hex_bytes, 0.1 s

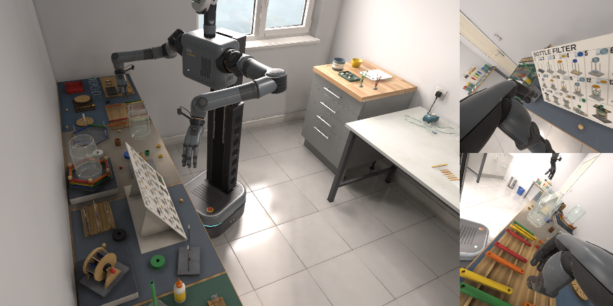R -634 1047 1960, 3 99 -12, 29 -13 -95, 19, tips 17 29 123, 25 65 125, 6 64 125, -13 40 67. L -121 871 1113, 1 100 0, 16 0 99, 96, tips 17 13 122, 29 -106 123, 6 -107 125, -18 -107 121. Base. Camera 1143, 3 61 80, 100 -6 0

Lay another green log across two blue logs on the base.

89D73981C7E88057A3CE9800800800800800800800800800800800800800800800800800800000800800800800800800800800800800800800800800800
